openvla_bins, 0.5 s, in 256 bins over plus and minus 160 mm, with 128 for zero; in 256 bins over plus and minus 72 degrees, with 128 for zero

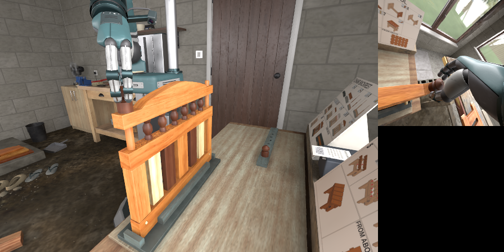R -118 -63 338, 1 95 32, 27 31 -91, 46, tips 15 16 125, 21 77 126, 4 78 125. Base. Camera 1199, -2 -94 -34

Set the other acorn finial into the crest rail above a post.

151 91 131 131 134 124 104 128 131 128 128 125 128 128 125 128 128 128 128
